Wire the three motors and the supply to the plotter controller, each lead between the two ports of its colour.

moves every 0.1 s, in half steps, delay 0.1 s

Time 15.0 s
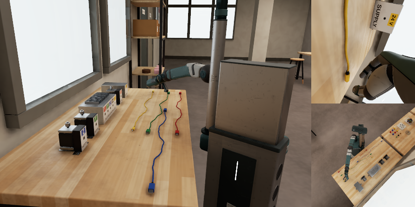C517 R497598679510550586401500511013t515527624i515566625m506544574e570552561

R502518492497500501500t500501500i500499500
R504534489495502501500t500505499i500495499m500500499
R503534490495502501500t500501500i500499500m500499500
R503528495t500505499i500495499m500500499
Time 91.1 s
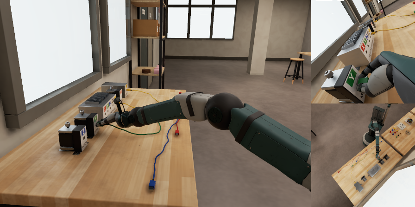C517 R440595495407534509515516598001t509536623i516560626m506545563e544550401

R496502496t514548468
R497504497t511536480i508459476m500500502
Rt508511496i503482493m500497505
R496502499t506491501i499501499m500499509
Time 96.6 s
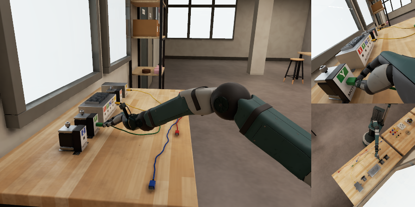C517 R448597493409540512513500599000t515540624i518555625m507545563e548543400

Rt502516494
hold
R500500500
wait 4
Rt502513495i502486495m500499501
Rt502501498i501498498m500499504
Rt501489500i499510500m500499508
Rt501486500i499513500m500499509
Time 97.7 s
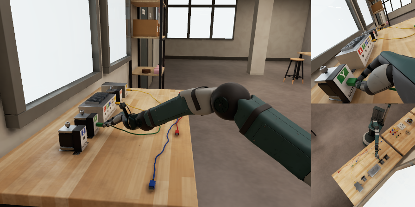C517 R447596494409540512513500599000t514538624i516555625m507544565e548543400

Rt500486501i498514501
Rt500493501i499507501
Ri500502500m500500502
hold
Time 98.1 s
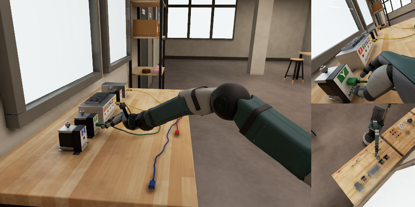C517 R447596494409540512513500599016t515525624i515569626m507544573e548543400

R504482498
R513458495
R516442482504496493500
R514442461510490483500
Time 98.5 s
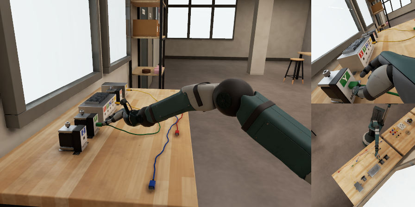C517 R449592493409540512513500599016t515525625i515568625m507543574e549540399

R506456440517484472500
R501474422524476465500
R496488412528472460500
R494492408529470459500
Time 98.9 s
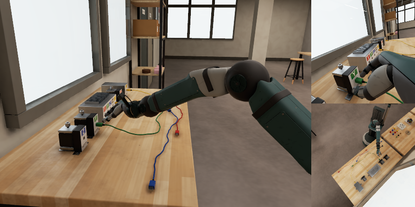C517 R451584479419558508497483599016t515525625i515568625m507544574e553527392

R493492410528468460500
R491492408528468463500
R491492408529466465500
R493492410529466465500
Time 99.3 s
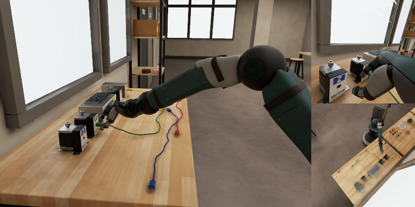C517 R451583460437578506468467589016t515525625i515568625m507544574e557518382

R493492410529464465500
R491494408530464467500
R493494410530462467500
R494496411531462469500
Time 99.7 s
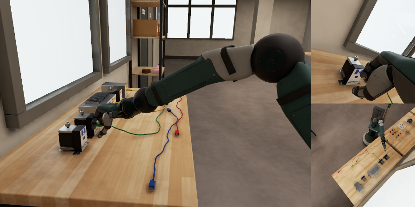C517 R450582441456589512438461568016t515525625i515568625m507544574e560512373

R494496411530462470500
R493494410530460473500
R496496410530460473500
R496496412531460474500
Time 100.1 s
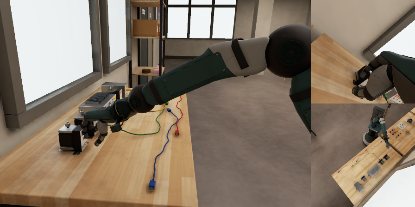C517 R450581423471593523414464537016t515525625i515568625m507544574e562508366

R496498412530458476500
R496498412531458477500
R499498412530458479500
R500498414530458479500
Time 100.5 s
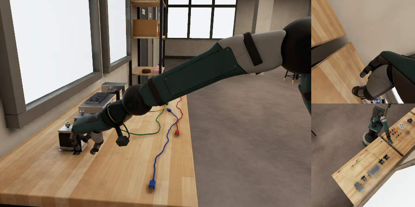C517 R450581407478591536403475505016t515525625i515568625m507544574e565505359

R499500418530458482500
R498500422528460485500
R500498432525464487500
R501500442521470489500
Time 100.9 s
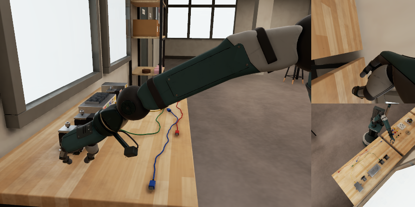C517 R450580389476583550406493467016t515525625i515568625m507544574e567503354

R501500460512480492500
hold
R498498496
R499500499500500500500
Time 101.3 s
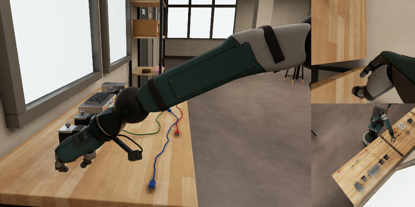C517 R450580382473580554410500456016t515525625i515568625m507544574e568503352

hold
hold
B500500495
B500500483
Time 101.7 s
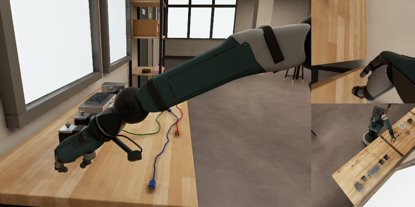C517 R450580382473580554410500456016t515525625i515568625m507544574e568503352

B500500466
R503498503 B500500451
B500500439
R502500501 B500500433
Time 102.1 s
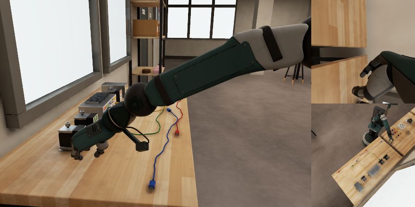C517 R457580399480580557406500466016t515525625i515568625m507544574e570503355

B500500431
B500500434
B500500442
B500500454
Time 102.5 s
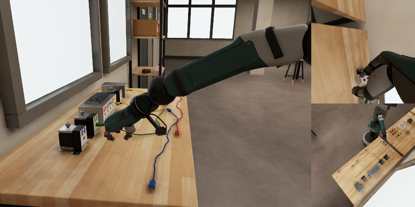C517 R474580428492580560401500486016t515525625i515568625m507543574e576503361

B500500469
B500500485
R499500497 B503500497
B510500501
